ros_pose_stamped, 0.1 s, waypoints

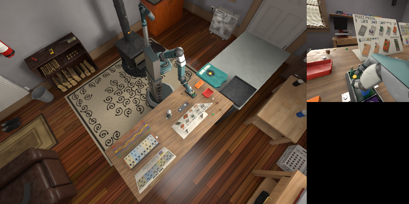R 190 -501 44, 55 -36 -75, -47 -88 8, 8, tips 15 31 124, 15 64 126, 7 45 63. Base. Camera -539 -1037 1551, 14 40 -90, 88 -48 -7
pose: {position: {x: 0.1899, y: -0.5009, z: 0.0443}, orientation: {x: 0.911, y: -0.216, z: 0.329, w: 0.120}}
gripper: {position: 0.0081}
thumb: {thumb_x: 0.0154, thumb_y: 0.0313, thumb_z: 0.1241}
index: {index_x: 0.0151, index_y: 0.0639, index_z: 0.1262}
middle: {middle_x: 0.0067, middle_y: 0.0451, middle_z: 0.0635}
base: {forward: 0.0000, left: 0.0000, turn_left: 0.000}

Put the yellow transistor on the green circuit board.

pose: {position: {x: 0.1892, y: -0.5004, z: 0.0439}, orientation: {x: 0.911, y: -0.220, z: 0.328, w: 0.119}}
gripper: {position: 0.0106}
thumb: {thumb_x: 0.0154, thumb_y: 0.0284, thumb_z: 0.1249}
index: {index_x: 0.0151, index_y: 0.0649, index_z: 0.1262}
middle: {middle_x: 0.0066, middle_y: 0.0451, middle_z: 0.0645}
base: {forward: 0.0003, left: 0.0000, turn_left: -0.001}
